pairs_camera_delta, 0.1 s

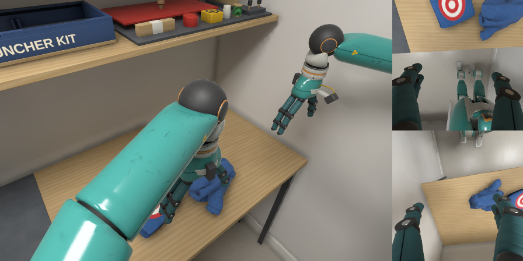R 295 -32 705, -3 76 65, -84 33 -43, 126, tips 0 -75 146, 12 74 147, -12 74 147. L 2 139 500, -3 76 65, 84 -33 43, 126, tips 0 75 145, 12 -74 147, -12 -74 147. Base. Camera 738, 3 -76 -65

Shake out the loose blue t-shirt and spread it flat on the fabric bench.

R: position x=-1 y=+0 z=+1 rotation rx=-0.1 ry=+0.1 rz=-0.1 | L: position x=-1 y=+0 z=+1 rotation rx=+0.0 ry=+0.1 rz=-0.1 | base forward=+39 left=+28 turn_left=-3.4
